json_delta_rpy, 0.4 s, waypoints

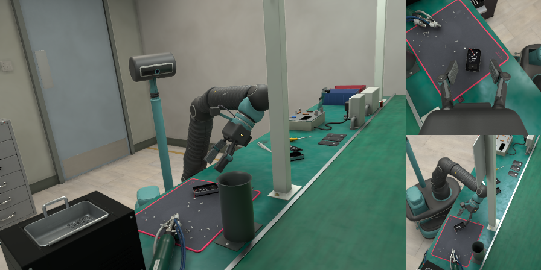R 50 -569 835, -70 -10 -70, -14 99 0, 67. Camera -116 -1388 1156, 17 95 -27, 97 -20 -11

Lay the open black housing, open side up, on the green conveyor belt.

{"arm": {"position": {"x": -2.0, "y": -2.3, "z": -2.2}, "rotation": {"roll": 0.0, "pitch": 0.0, "yaw": -1.0}}}
